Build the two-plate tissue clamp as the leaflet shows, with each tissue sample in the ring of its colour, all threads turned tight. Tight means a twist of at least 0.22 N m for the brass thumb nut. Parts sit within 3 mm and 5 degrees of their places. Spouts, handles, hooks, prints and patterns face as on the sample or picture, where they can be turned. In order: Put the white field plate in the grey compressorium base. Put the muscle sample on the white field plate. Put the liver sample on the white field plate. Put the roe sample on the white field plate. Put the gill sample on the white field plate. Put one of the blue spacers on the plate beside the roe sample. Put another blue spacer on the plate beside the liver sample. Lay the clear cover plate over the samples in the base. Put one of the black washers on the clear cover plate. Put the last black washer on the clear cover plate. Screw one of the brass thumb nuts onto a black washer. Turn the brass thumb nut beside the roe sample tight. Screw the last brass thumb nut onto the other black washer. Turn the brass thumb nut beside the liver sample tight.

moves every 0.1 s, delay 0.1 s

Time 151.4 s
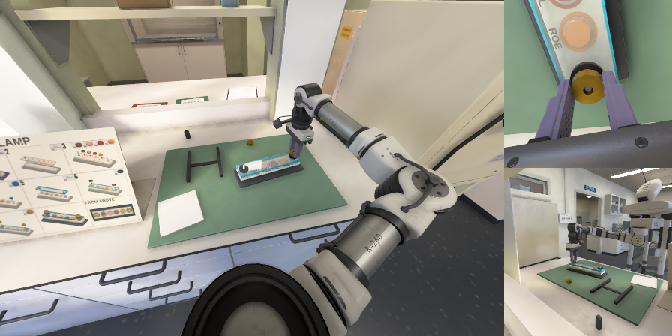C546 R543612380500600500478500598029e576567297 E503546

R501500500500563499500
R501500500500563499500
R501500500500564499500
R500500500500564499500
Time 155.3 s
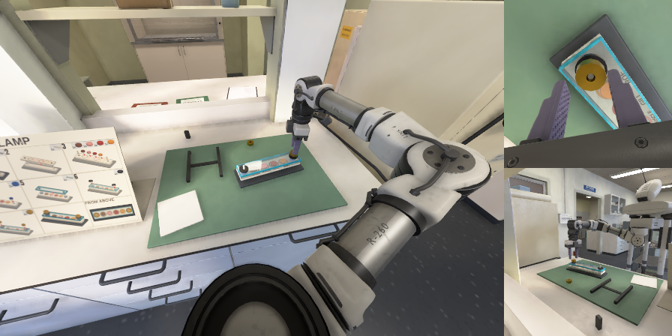C546 R542608381500600500494500400039e573551296 E503546

R470482527500449500500
R467495530500448500500
R465505529500447500500
R466510528500447500500
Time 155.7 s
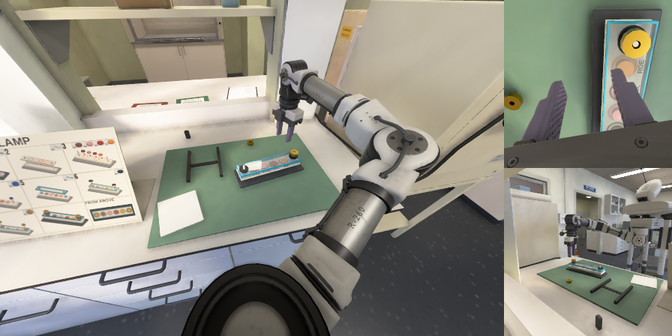C546 R530600392499600500562500422046e564552307 E503546

R466512526500447500500
R466513525500448500500
R465513525500448500500
R465515525501447500500
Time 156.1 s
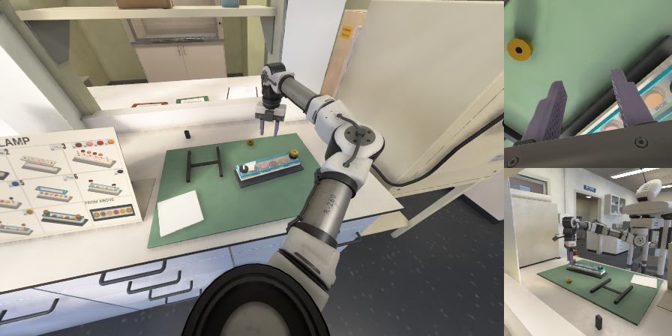C546 R518604401499600499597500474046e553557319 E503546

R464517524501447500500
R466520523501449500500
R471523518500457500500
R480524513500468500500
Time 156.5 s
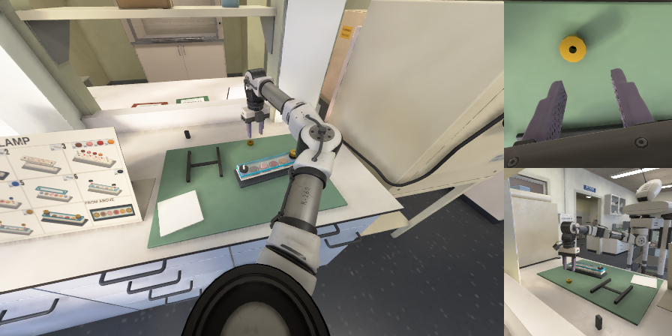C546 R502612412500600500586500552046e539562328 E503546

R490516507500482500500
hold
hold
hold
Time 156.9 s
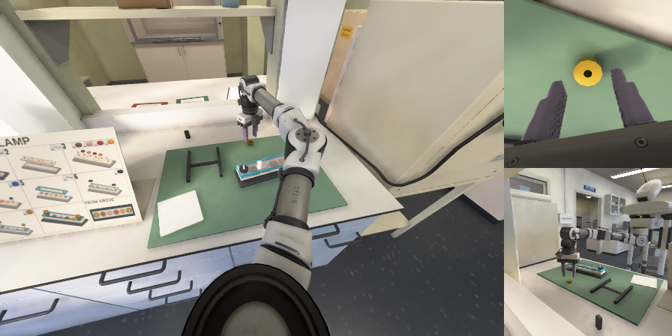C546 R498617414500600499572500569046e533566332 E503546

hold
R500510500
R499519500
R499523500
R500519500
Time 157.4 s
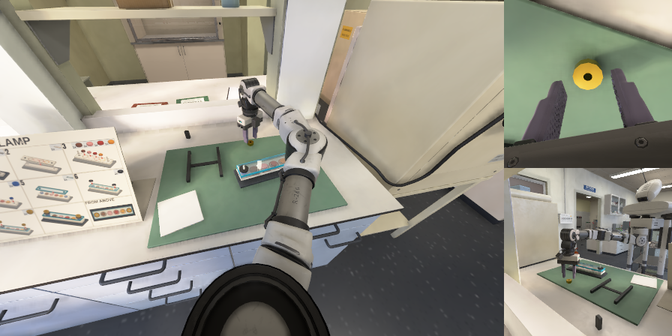C546 R498621414500600500572500569046e534568332 E503546

R501511500501500500500
hold
R500500500
R500500500500500500482
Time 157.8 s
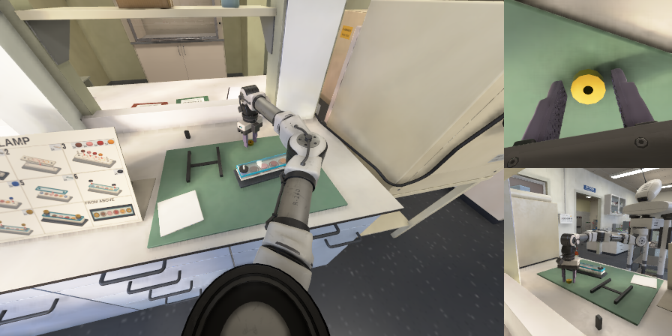C546 R498626414500600500572500569046e535570331 E503546

hold
R500500500
hold
hold
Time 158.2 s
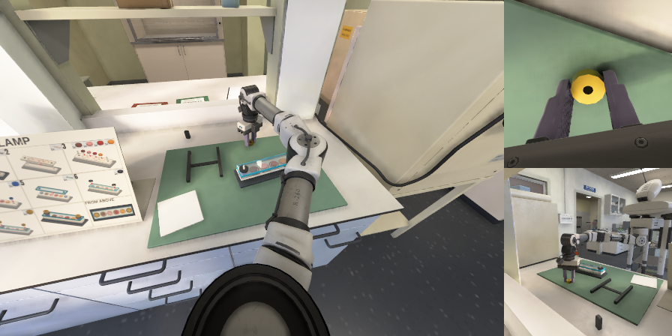C546 R498626414500600500572500569030e535570331 E503546

hold
R499489497500494500490
R499479492500485500490
R499473483500471500490
R498475476500459500500
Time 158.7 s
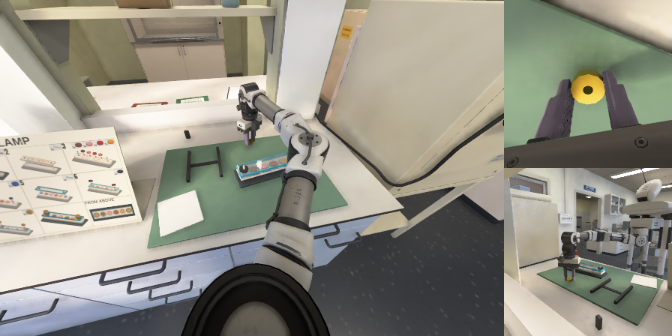C546 R498622413500600500566500575030e536568331 E503546

R497479472499452500500
R497482471499450500500
R497485471499450500500
R497486471499450500500
